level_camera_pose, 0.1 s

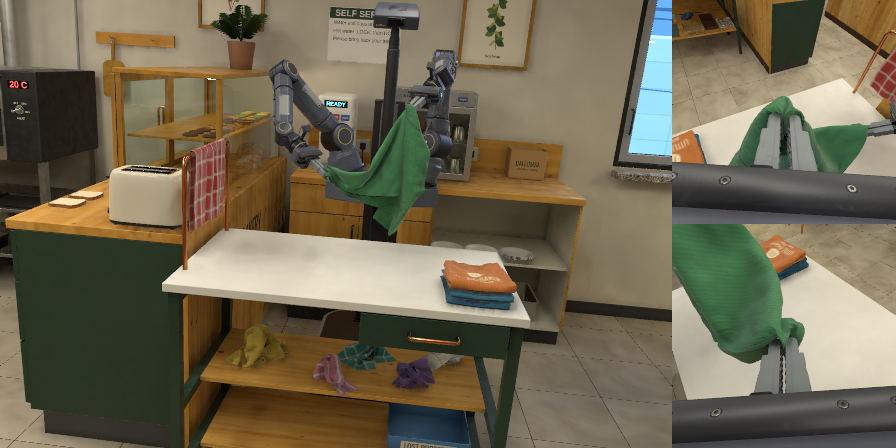R -19 381 2036, 69 50 -52, -61 0 -80, 3. L 267 141 2034, -54 45 -71, -80 0 60, 6. Base. Camera 1452, 2 27 96, 100 -6 0
R495595759569550448439500420003 L567535759446545429420500560006 B500500500

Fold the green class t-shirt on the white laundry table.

R493588761565553445435501424005 L571540758447548430420500560007
